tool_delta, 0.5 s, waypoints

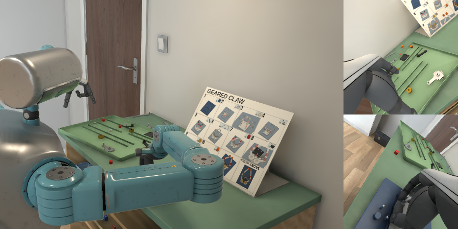R -64 562 1046, -7 100 -3, -36 0 93, 3, tips 18 33 107, 19 57 108, 6 45 65. L -351 384 1325, 7 99 -7, -83 2 -56, 72, tips 15 12 123, 16 -106 124, 6 -43 75. Base. Camera 574, 1 30 95, 100 -5 0

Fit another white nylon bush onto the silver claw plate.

R500500501500500500497t499503498i500496498m500500500 L504499507501504501499t500500500i500500500m500500500 B500500500
